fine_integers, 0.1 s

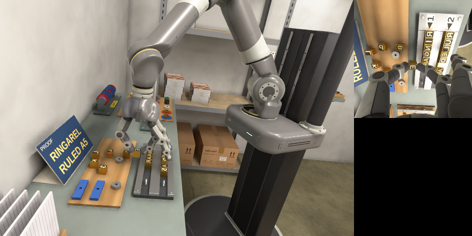R 557 32 77, 2 -1 -100, -93 36 -2, 16, tips 0 -21 176, 30 101 174, 0 18 178, -30 100 174. Base. Camera 726 636 463, -40 -83 -39, -91 38 13
55739,3162,7672,-17723,25809,-244,1636,0,-2122,17552,3034,10059,17430,0,1844,17755,-3034,10035,17389,0,0,0

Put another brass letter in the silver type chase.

53721,6589,7507,-17735,25573,-550,183,0,-946,17105,3034,10024,17452,0,243,17155,-3034,9684,17569,17,0,-1
